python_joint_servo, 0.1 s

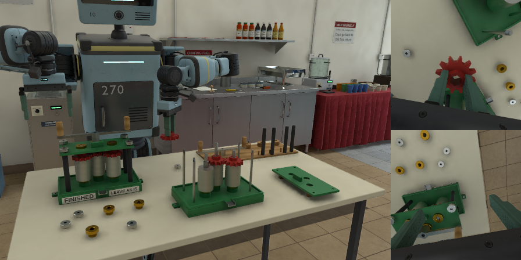R joints 117 55 -97 103 102 -96 48, 442 -303 328, 0 0 -100, -1 -100 0, 110. L joints 104 29 -97 106 -87 85 -59, 414 97 223, 0 0 -100, 71 -71 0, 27. Torso joints 512. Base. Camera 1473 -272 540, -88 39 -27, 40 91 1
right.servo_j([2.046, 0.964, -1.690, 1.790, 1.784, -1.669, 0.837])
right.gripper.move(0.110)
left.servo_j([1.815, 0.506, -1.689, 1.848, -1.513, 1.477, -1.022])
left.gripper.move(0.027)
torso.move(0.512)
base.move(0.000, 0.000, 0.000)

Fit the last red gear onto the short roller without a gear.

left.servo_j([1.820, 0.499, -1.673, 1.664, -1.490, 1.507, -1.356])
left.gripper.move(0.001)
